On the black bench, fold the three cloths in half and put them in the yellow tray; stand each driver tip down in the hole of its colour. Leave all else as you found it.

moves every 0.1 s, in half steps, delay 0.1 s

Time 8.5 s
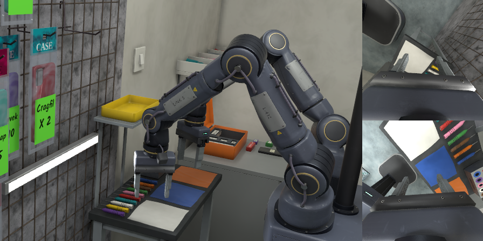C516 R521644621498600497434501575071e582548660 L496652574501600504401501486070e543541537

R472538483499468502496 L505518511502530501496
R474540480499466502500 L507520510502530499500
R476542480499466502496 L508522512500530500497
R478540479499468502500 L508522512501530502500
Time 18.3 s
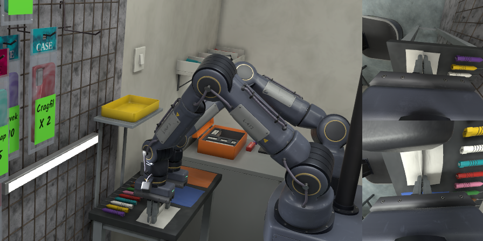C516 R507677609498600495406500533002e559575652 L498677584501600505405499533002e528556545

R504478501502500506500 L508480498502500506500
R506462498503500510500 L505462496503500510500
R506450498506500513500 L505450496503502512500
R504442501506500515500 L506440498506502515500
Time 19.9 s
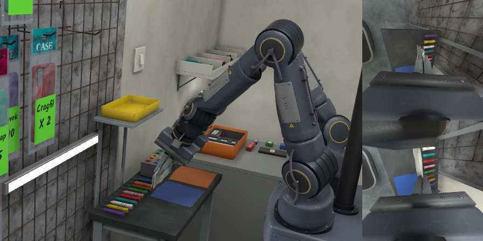C516 R507638612454588510417453529002e585541646 L498638586458588521417453530002e563530535

R500436508506500515500e533480507 L500436506504500515500
R500436508506500513500 L498436507504500513500
R501434510506500513500 L498432509504500515500
R501432510504502515500 L498432509504500515500
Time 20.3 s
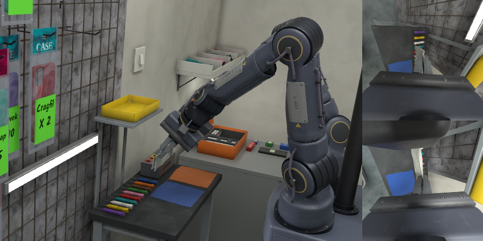C516 R507623614442580514424441526002e593536647 L498623588446581524424441527002e572528529

R499432511504502515500 L498432509506500513500
R499440511505500511500 L498438509505500511500
R498448509505500509500 L500448506503500512500
R500460506502500508500 L499460504503500510500
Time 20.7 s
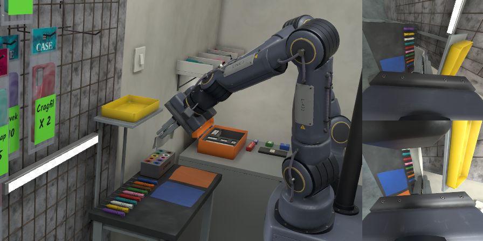C516 R506609616435574517430433524002e601532648 L497609590439574528430433525002e578528522

R501472504502500506500 L499472502
R501486504 L501486502
hold
R502500501 L502500499
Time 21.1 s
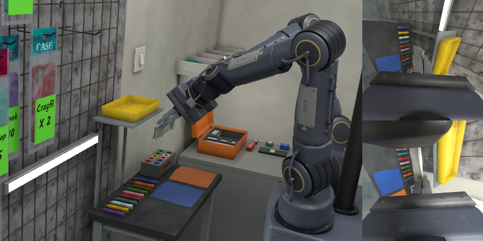C516 R506603617432571518433430523002e604531649 L497603591436571528433430524002e580528520

hold
hold
hold
hold
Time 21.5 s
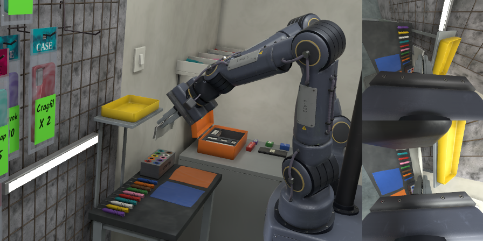C516 R506603617432571518433430523002e604531649 L497603591436571529433430524002e580528520

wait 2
R502492501 L502492499
R502482501 L502482499
R501472502 L500472500
R498466501 L498464501
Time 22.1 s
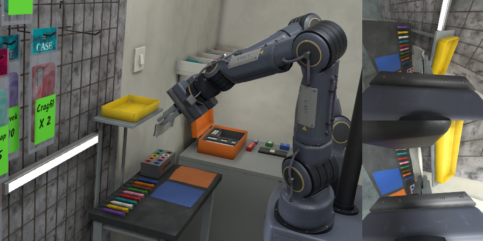C516 R506600617432571518433430523002e605531649 L497601591436571529433430524002e580528519

R496462501 L496460501
R494458502 L496460501
R495460504 L495462504
R493462504501500502500 L493462504
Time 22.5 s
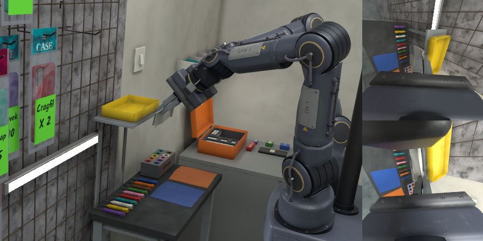C516 R504593617432571518433430523002e606530650 L496593591436571528433430524002e582528517

R491464505 L491464505
R488468503 L489470505
R483472507 L483472507
R479474508 L477472508501500502500
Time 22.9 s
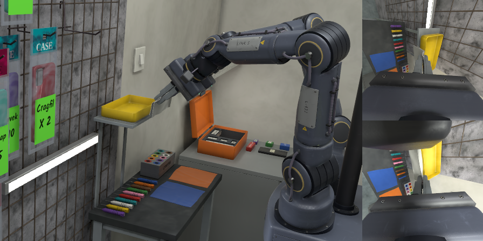C516 R501585618432571518433429523002e606530650 L493585592436571528433430524002e581528518

R474474510 L472474512
R468476513 L468478513
R465482514 L465482514
R465488514 L463486515
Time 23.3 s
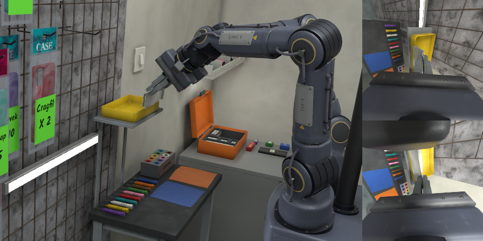C516 R496581620432571518433429523002e603532650 L487581594436571528433430524002e578528522

R465494514 L465492514
R466498514 L466498514
R465500514 L465502514
R465504514 L465506514
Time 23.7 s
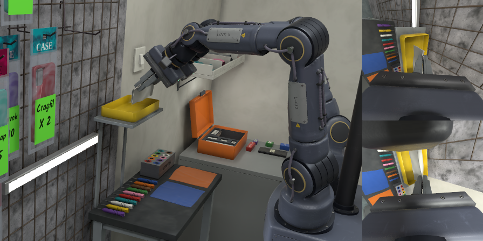C516 R486579623432571518433429523002e597534649 L477579598436571528433430524002e573528528

R465508514 L465506514
R466508514 L466508514
R468510511 L470510511
R470512511 L472512510
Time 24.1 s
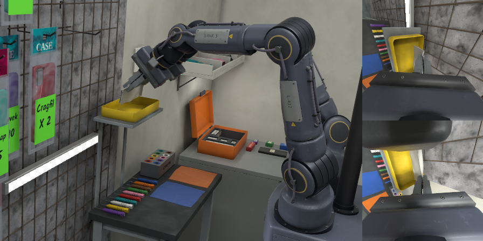C516 R478581626432571518433429523002e590538649 L469582600436571528433430524002e567529533

R474518511 L474518511
R478524510 L478524510
R483526507 L481524507
R487522506 L487522506
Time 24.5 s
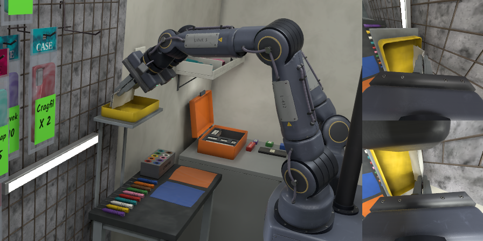C516 R472586628432571518433429523002e585541648 L463586603436571528433430524002e562530538

R493516504 L493516504
R497512503 L497512503
L500506500
hold
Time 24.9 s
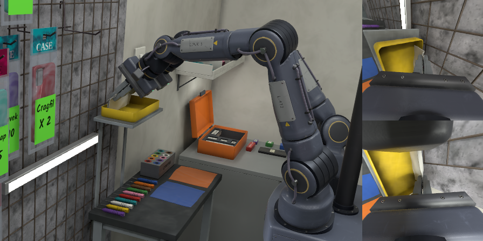C516 R470590629431571518433429523002e583543648 L461590603436571528433430524002e560531540

R502498499
hold
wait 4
R506498500 L506498500
R510498499 L510498497
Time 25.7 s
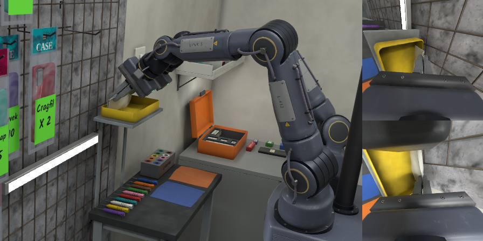C516 R470590629431571518433429523002e583543648 L461590603436571528433430524002e560531540

R513500496 L513500496
R515502494 L515502496501498502500
R515504496 L517502495
R517504495 L517502495
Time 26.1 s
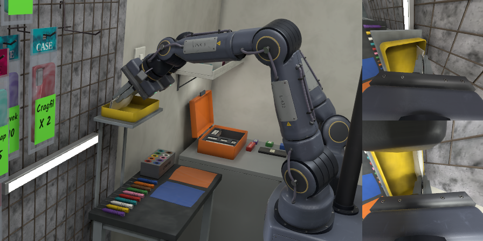C516 R472590628431570518433429523002e584542648 L463591602435571528433429523002e561530539

R517506495 L517504495
R517508495 L515508496
R515510496 L515510496
R515512496 L515512496
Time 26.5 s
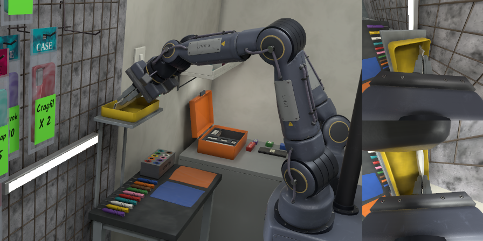C516 R475592627431570518433429523002e586540648 L466592601435570528433429523002e564530538

R513512496 L515512496
R513512496 L513512496
R513512496 L512512497
R513512496 L512512497
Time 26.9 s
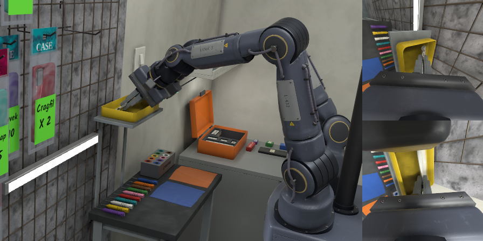C516 R477595626431570518433429523002e588539648 L469595600435570528433429523002e565529537

R512512497 L512512497
R508510498 L510510497
R506506500 L508506500
R506504500 L504502501
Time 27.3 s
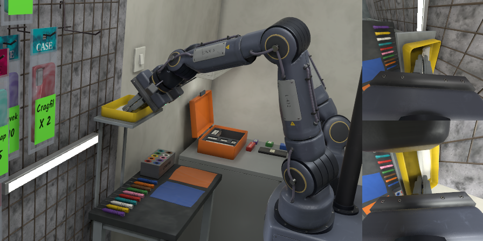C516 R479598625431570518433429523002e589539648 L471598600435570528433429523002e566529536

L504500499
hold
R502498499
hold
R502498499500500500514 L502498499500500500514
R501496502 L499496502
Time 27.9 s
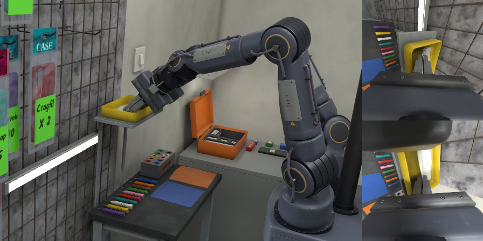C516 R480599625431571518433429523002e589539648 L471598600435570528433429523002e566529536

R497492503 L497494503
L499494502
hold
hold
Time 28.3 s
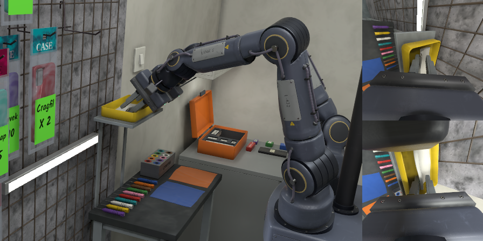C516 R479598626432571518433429523016e588539648 L470598600435571528433429523016e565529537

hold
R506494498 L506494498
R510490497 L512490497
R513486496 L513486496
R515486496 L515486496
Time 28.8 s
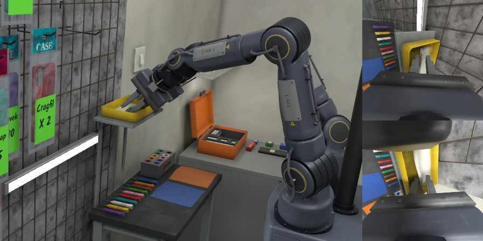C516 R480597625432571518433429523016e589539648 L471597600435571528433429523016e566529536

R517484495 L515484496
R517484495 L517484495
R517482495 L517482495
R517482493 L517482495
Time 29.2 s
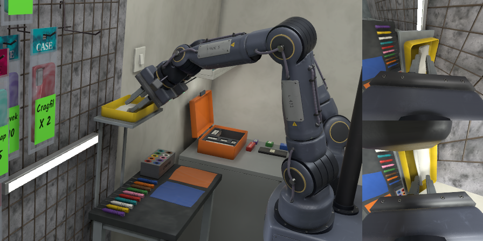C516 R483594624431571518433429523016e592537648 L474594599435570528433429523016e569528533

R519480493 L519482495
R521480492 L521480494
R523478493 L523478493
R523478493 L523476493
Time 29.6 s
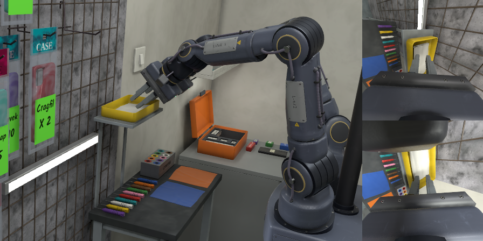C516 R486590623431570518433429523016e595535648 L478590597435571528433429523016e572528530

R521478494 L521478494
R517482495 L517482495
R513486496 L513486496
R510488497 L510490497
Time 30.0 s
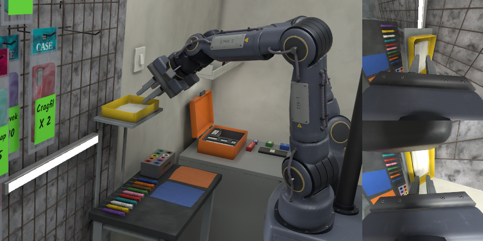C516 R490586622431571518433429523016e599533649 L482586596435570528433429523016e575527526

L508492498
R504498499
hold
L502500501
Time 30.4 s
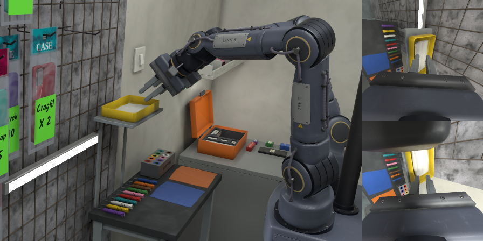C516 R491585621431571518433429523016e600533649 L483584596435571528433429523016e576527525

R504498501 L504500501
R517502501499502498500e505500509 L515502500
R532506503499502498505 L531506500499500498505
R549512505499500498500 L548512501499500496500
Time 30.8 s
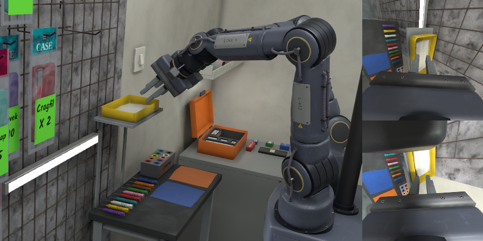C516 R494585621432571518433430524016e600533650 L485585596435571528433429523016e576527525

R560516508499500496509 L557518503496500495509
R560524512498500494500 L558524507496500495500
R553532518498500492506 L549532511498500492506
R542540523494500487500 L538540518497500488500
